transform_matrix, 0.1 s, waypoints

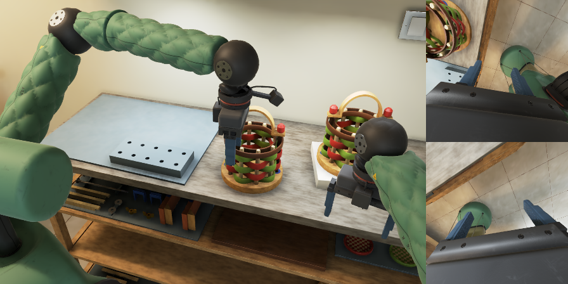R 524 -487 138, 0 0 -100, 0 -100 0, 110. L 487 -203 244, 0 1 -100, -95 -31 -1, 65. Camera -93 -517 718, 70 44 -57, 53 -85 -1
right matrix: 1.000 0.000 -0.002 0.524 0.000 -1.000 0.000 -0.487 -0.002 0.000 -1.000 0.138; gripper: 0.110
left matrix: 0.313 -0.950 0.005 0.487 -0.950 -0.313 0.007 -0.203 -0.005 -0.007 -1.000 0.244; gripper: 0.065

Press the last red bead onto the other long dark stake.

right matrix: 1.000 -0.001 -0.002 0.524 -0.001 -1.000 -0.001 -0.487 -0.002 0.001 -1.000 0.138
left matrix: 0.312 -0.950 -0.002 0.487 -0.950 -0.312 0.001 -0.204 -0.001 0.002 -1.000 0.234
